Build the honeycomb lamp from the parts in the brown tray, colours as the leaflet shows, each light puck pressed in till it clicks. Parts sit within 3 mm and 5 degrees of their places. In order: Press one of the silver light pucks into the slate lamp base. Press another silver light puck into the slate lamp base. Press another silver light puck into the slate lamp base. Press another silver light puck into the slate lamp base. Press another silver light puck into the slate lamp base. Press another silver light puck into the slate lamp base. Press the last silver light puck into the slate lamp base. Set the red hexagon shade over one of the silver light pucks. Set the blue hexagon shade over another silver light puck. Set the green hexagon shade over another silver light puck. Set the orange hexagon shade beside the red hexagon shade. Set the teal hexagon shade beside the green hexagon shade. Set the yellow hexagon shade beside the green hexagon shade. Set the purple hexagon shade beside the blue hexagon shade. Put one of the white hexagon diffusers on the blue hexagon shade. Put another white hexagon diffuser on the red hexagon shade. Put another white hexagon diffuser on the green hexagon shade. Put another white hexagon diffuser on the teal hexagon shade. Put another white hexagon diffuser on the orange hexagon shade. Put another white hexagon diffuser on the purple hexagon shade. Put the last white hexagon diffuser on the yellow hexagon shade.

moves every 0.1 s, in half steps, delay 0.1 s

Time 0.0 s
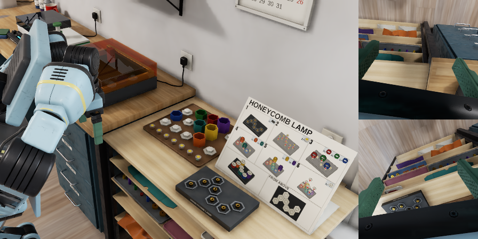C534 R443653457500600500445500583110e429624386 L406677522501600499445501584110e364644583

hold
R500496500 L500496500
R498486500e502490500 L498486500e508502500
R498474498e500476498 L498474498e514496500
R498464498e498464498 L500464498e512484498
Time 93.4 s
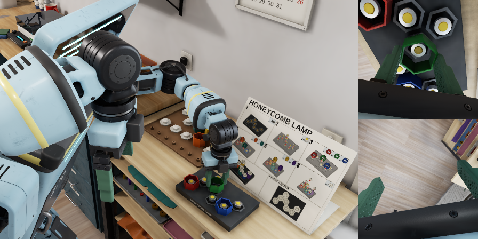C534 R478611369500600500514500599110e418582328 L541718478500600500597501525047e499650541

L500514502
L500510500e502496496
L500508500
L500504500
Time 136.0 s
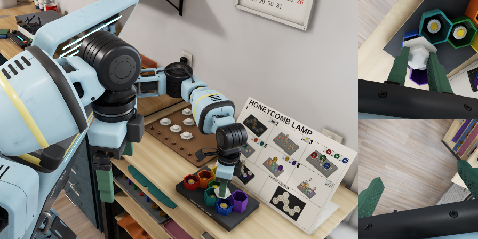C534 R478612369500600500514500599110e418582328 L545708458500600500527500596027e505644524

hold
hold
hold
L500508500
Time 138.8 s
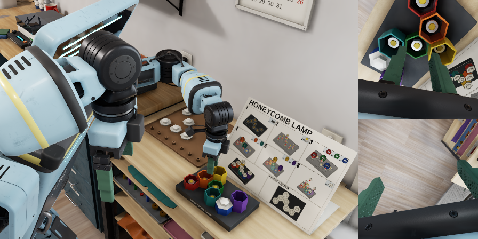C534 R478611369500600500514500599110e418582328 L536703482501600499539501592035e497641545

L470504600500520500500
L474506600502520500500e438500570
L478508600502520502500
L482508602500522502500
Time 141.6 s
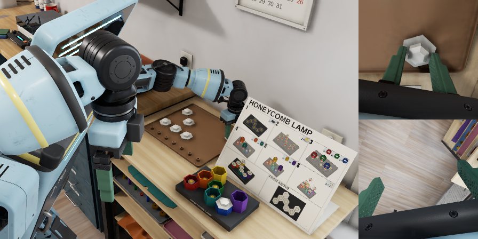C534 R478611369500600500514500599110e418582328 L565729562500600500587500550035e490656555

hold
hold
L500500500500500500495
hold
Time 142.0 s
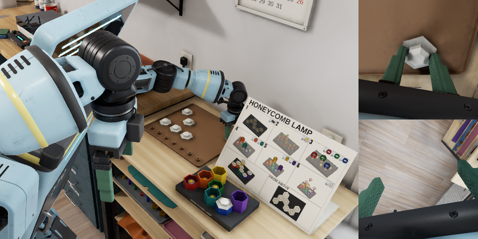C534 R478611369500600500514500599110e418582328 L565729562501600500587500550035e490657554

hold
L500500500500500500495
hold
L500500500500500500495
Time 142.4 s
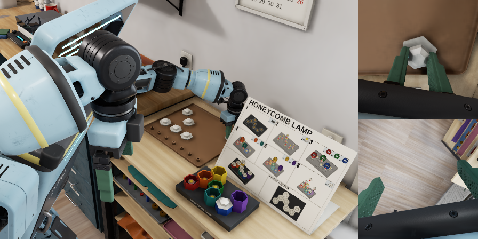C534 R478611369500600500514500599110e418582328 L565729562501600500587500550027e490657554

hold
L500500500500500500495
L500496500
L498476500500500500504
L492456500500498500500
L470452496500490500500e466464546
L444460492500482500500e448462564
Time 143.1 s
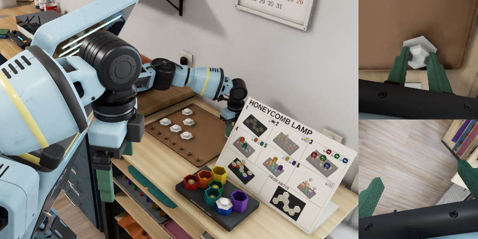C534 R478611369500600500514500599110e418582328 L564724562501600500587500550027e489654557

L428468488500476502500
L420472482498470502500
L418478478498464500500
L422480476498462500500
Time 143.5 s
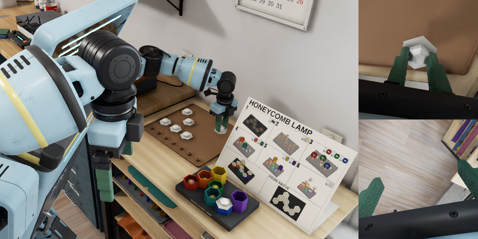C534 R478611369500600500514500599110e418582328 L550717560501600500577499564027e475648570

L426482474500462502500
L432484470500462502500
L436486466500462502500
L440488464498462502500
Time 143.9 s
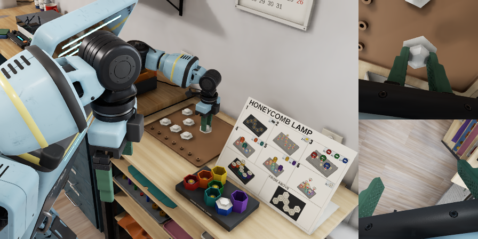C534 R478611369500600500514500599110e418582328 L535713554501600500556499583027e462647579

L446488462498462500500
L450488458500462500500
L454490452500462502500
L460490448498464502500
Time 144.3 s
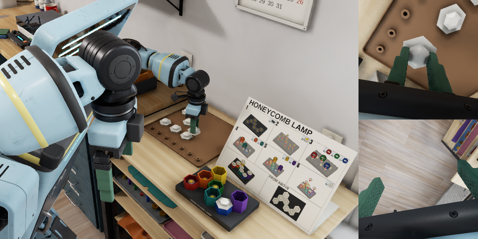C534 R478611369500600500514500599110e418582328 L523710545501600500530499595027e455647582

L464490446498464500500
L470492444500462500500
L476492440500462502500
L482492436500462502500e530492488
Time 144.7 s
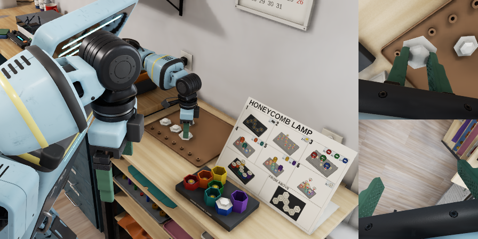C534 R478611369500600500514500599110e418582328 L515708534501600500503500600027e455647582

L488494434500462500500e538490482
L494494432500462500500e544488480
L500496430498462500500e552494470
L506496426498462500500e558496464
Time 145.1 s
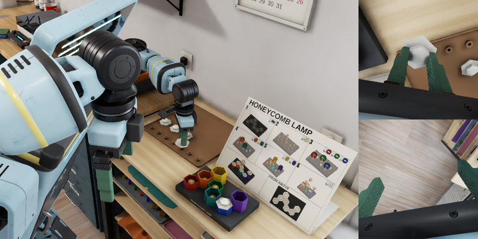C534 R478612369500600500514500599110e418582328 L512707520500600500475500597027e463645578

L510496422500462500500
L514500422500462500500
L522498418500464500500
L526504412498464500500
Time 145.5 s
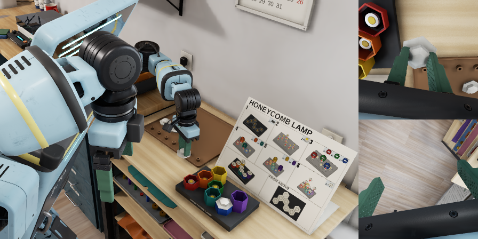C534 R478612369500600500514500599110e418582328 L514706503501600500449500586027e476644570

L528508418498468500500e562496434
L524512436500478498500
L516512460500490498500
L508508482
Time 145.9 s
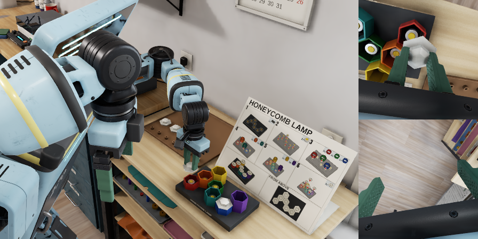C534 R478611369500600500514500599110e418582328 L520708485500600500430500572027e491644555

hold
L500500500500500500500
hold
L500502500
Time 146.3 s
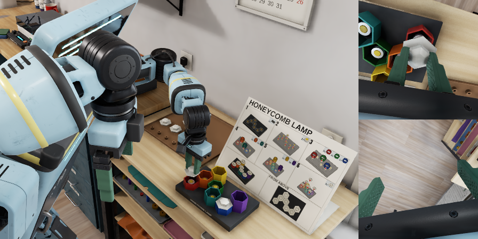C534 R478611369500600500514500599110e418582328 L521709484501600500430501571027e491644554

L500508502
L500516504
L500524502
L500526500
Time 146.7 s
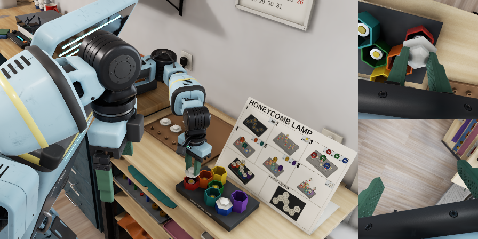C534 R478611369500600500514500599110e418582328 L521710484501600500430500571027e491645554

L500526500
L500522500
L500516500
L500512500
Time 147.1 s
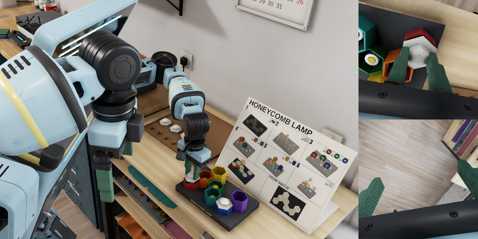C534 R478611369500600500514500599110e418582328 L521716484501600500430500571027e491648554

L498512500
L498510500
hold
hold
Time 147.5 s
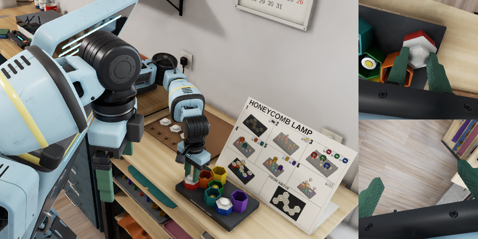C534 R478611369500600500514500599110e418582328 L521718484501600500430500571027e491649554

L500502500500500502510
L500502500500500502508
hold
hold
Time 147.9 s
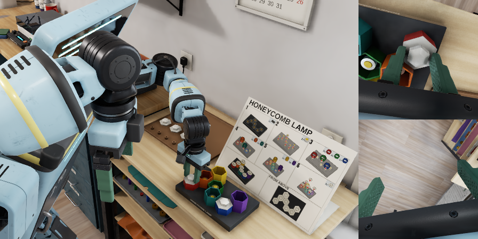C534 R478611369500600500514500599110e418582328 L521719484500600500430500571035e492649553

L500492500
L500472500
L500458514
L500462552e468478540
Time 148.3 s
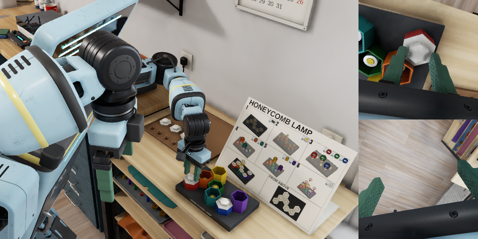C534 R478611369500600500514500599110e418582328 L521715484500600500430500572035e491648554

L498476584e448482562
L496488600
L494498602500500500500
L496500604
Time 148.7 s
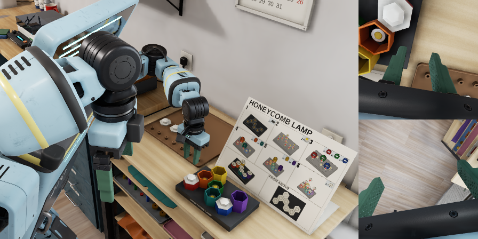C534 R478611369500600500514500599110e419583328 L520710502500600500430500571035e482645565

L496506602
L498508600
L498510600500502500500
L496512602
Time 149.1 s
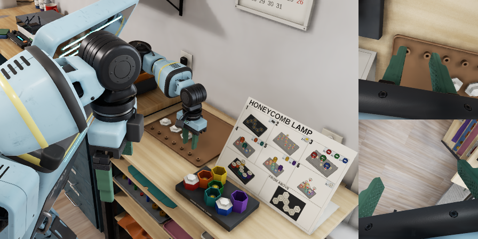C534 R478611369500600500514500599110e418582328 L519711524500600500430500572035e466647577

L496512602
L496516602
L498518600
L498522596500500498500
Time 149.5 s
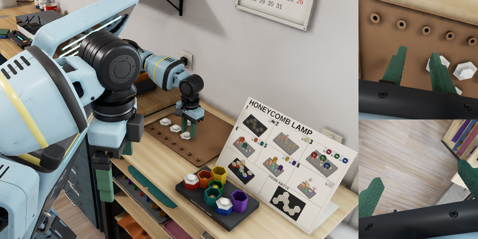C534 R478611369500600500514500599110e418582328 L518714547500600500431500572035e453648583

L498524582
L498526560
L498522536
L500512514
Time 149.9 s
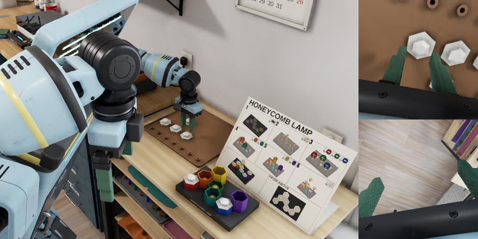C534 R478611369500600500514500599110e418582328 L517720563501600499431501572035e445649585

hold
hold
hold
L500518498
L500534498
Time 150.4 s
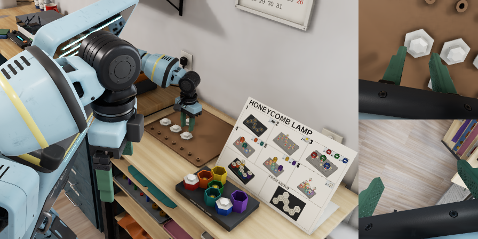C534 R478611369500600500514500599110e418582328 L517720563501600500431501572035e445649585

L500540498
L500534500
L500522500
L500510500
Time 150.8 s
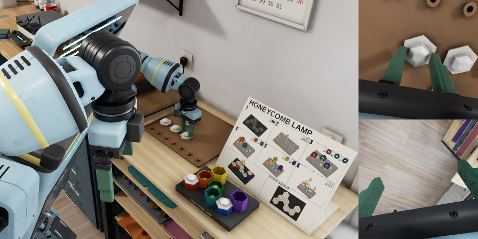C534 R478611369500600500514500599110e418582328 L517728563501600500431501572035e447650585

L500504500
hold
hold
L500500500500500500495
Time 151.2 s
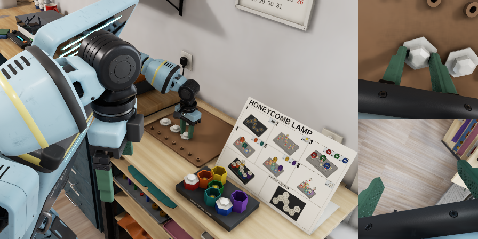C534 R478611369500600500514500599110e418582328 L517729563501600500431501572035e447650585

hold
L500500500500500500495
hold
L500500500500500500495
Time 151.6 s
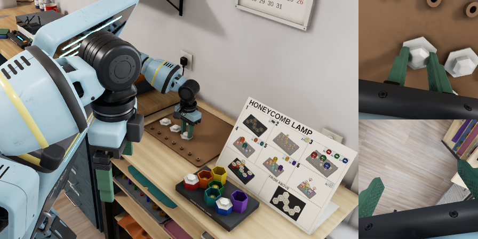C534 R478611369500600500514500599110e418582328 L517729563501600500431501572027e447650585

hold
L500496500500500500495
L500474498500504500500
L500450494500508500504
L502432486500520500500
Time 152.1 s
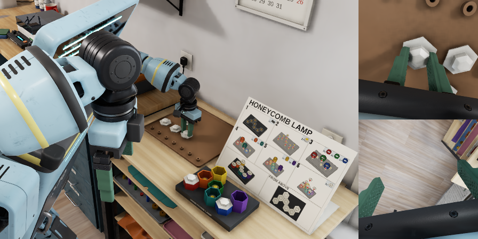C534 R478611369500600500514500599110e418582328 L517724563501600500433501574027e446649585

L504428474500532500500
L506434462500538502500
L508446456500538502500
L510456452500538500500e524490494
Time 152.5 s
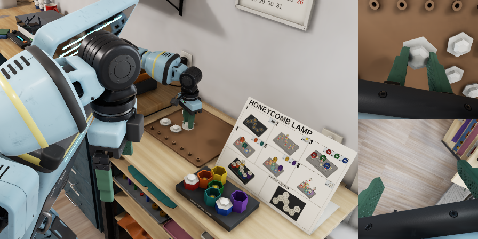C534 R478611369500600500514500599110e418582328 L518711557501600500451501587027e446648585

L510464448500538500500e528488494
L510472446500538500500e532488490
L510478448500538500500
L512480448500538500500
